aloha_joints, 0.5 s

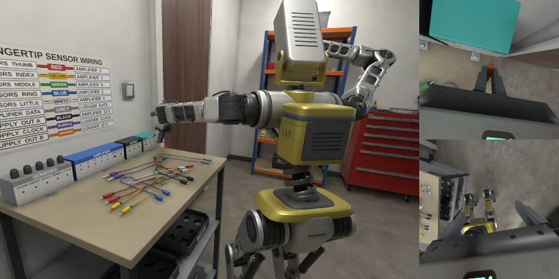R joints 151 47 -108 114 -42 101 -115, 290 -180 352, 0 0 -100, 0 -100 0, 110. L joints 76 46 -75 55 60 -80 67, 595 466 51, 20 30 -93, 84 -55 0, 12. Torso joints 373. Base. Camera -596 425 388, 94 -20 -27, -20 -98 4
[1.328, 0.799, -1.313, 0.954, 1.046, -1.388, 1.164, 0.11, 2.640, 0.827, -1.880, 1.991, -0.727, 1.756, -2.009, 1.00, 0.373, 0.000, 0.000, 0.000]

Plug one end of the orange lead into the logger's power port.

[1.326, 0.799, -1.315, 0.927, 1.022, -1.358, 1.158, 0.00, 2.640, 0.828, -1.880, 1.991, -0.727, 1.756, -2.009, 1.00, 0.373, 0.000, 0.000, 0.000]
